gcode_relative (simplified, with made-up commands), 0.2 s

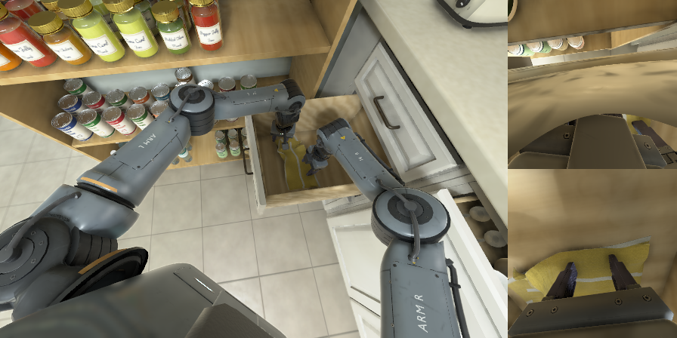R 585 -30 466, -5 5 -100, -74 -67 0, 60. L 626 143 502, 13 5 -99, 37 -93 0, 42. Base. Head 31 69. Camera 208 29 1185, 31 19 -93, 52 -85 0

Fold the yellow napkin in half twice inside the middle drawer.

T1 G91 G1 X0.0 Y0.0 Z0.0 A0.0 B0.0 C0.0 S59.6
T2 G91 G1 X0.5 Y-0.4 Z-5.1 A0.4 B-0.1 C0.0 S41.9
